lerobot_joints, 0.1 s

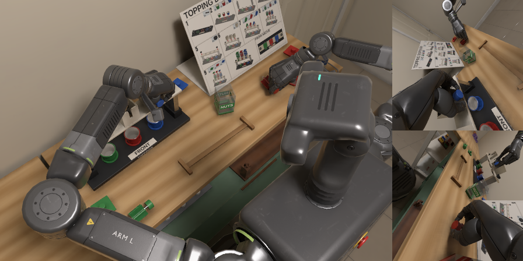R joints 101 91 -105 110 117 -53 -76, 401 -378 22, 25 -5 -97, 20 98 0, 9, tips 15 31 124, 16 64 125, 7 45 63, -10 42 56, -22 42 51. L joints 110 33 -93 94 108 -55 -34, 518 26 163, 25 1 -97, -4 100 0, 19, tips 16 -24 124, 16 -72 125, 7 -44 65, -10 -42 57, -22 -41 52. Torso joints 229. Base. Camera -15 331 905, 43 -36 -83, -65 -76 -1
{"right_j1.pos": 101.3, "right_j2.pos": 90.7, "right_j3.pos": -104.6, "right_j4.pos": 109.7, "right_j5.pos": 117.3, "right_j6.pos": -53.5, "right_j7.pos": -76.4, "right_grip.pos": 9, "right_thumb_x.pos": 15.3, "right_thumb_y.pos": 30.6, "right_thumb_z.pos": 123.9, "right_index_x.pos": 16.2, "right_index_y.pos": 63.8, "right_index_z.pos": 125.1, "right_middle_x.pos": 6.8, "right_middle_y.pos": 45.0, "right_middle_z.pos": 62.9, "right_ring_x.pos": -9.9, "right_ring_y.pos": 42.1, "right_ring_z.pos": 56.3, "right_little_x.pos": -21.8, "right_little_y.pos": 42.0, "right_little_z.pos": 50.9, "left_j1.pos": 109.6, "left_j2.pos": 33.3, "left_j3.pos": -92.9, "left_j4.pos": 94.4, "left_j5.pos": 108.2, "left_j6.pos": -54.6, "left_j7.pos": -33.5, "left_grip.pos": 20, "left_thumb_x.pos": 15.5, "left_thumb_y.pos": -23.8, "left_thumb_z.pos": 124.2, "left_index_x.pos": 15.8, "left_index_y.pos": -71.6, "left_index_z.pos": 125.3, "left_middle_x.pos": 6.5, "left_middle_y.pos": -44.0, "left_middle_z.pos": 64.7, "left_ring_x.pos": -9.9, "left_ring_y.pos": -42.0, "left_ring_z.pos": 57.3, "left_little_x.pos": -21.6, "left_little_y.pos": -40.8, "left_little_z.pos": 52.2, "t1.pos": 229.4, "forward.pos": 0.0, "left.pos": 0.0, "turn_left.pos": 0.0}

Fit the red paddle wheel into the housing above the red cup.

{"right_j1.pos": 101.3, "right_j2.pos": 90.7, "right_j3.pos": -104.6, "right_j4.pos": 109.8, "right_j5.pos": 117.3, "right_j6.pos": -53.5, "right_j7.pos": -76.4, "right_grip.pos": 0, "right_thumb_x.pos": 19.8, "right_thumb_y.pos": 62.6, "right_thumb_z.pos": 109.8, "right_index_x.pos": 21.3, "right_index_y.pos": 31.0, "right_index_z.pos": 109.3, "right_middle_x.pos": 6.8, "right_middle_y.pos": 44.6, "right_middle_z.pos": 63.2, "right_ring_x.pos": -10.2, "right_ring_y.pos": 41.5, "right_ring_z.pos": 56.6, "right_little_x.pos": -21.4, "right_little_y.pos": 42.0, "right_little_z.pos": 50.8, "left_j1.pos": 109.6, "left_j2.pos": 33.3, "left_j3.pos": -92.9, "left_j4.pos": 94.5, "left_j5.pos": 108.2, "left_j6.pos": -54.6, "left_j7.pos": -33.5, "left_grip.pos": 24, "left_thumb_x.pos": 15.5, "left_thumb_y.pos": -20.3, "left_thumb_z.pos": 124.1, "left_index_x.pos": 15.3, "left_index_y.pos": -73.4, "left_index_z.pos": 125.3, "left_middle_x.pos": 6.5, "left_middle_y.pos": -43.5, "left_middle_z.pos": 72.4, "left_ring_x.pos": -9.9, "left_ring_y.pos": -41.2, "left_ring_z.pos": 62.7, "left_little_x.pos": -20.8, "left_little_y.pos": -39.4, "left_little_z.pos": 57.5, "t1.pos": 229.4, "forward.pos": 0.0, "left.pos": 0.0, "turn_left.pos": 0.0}
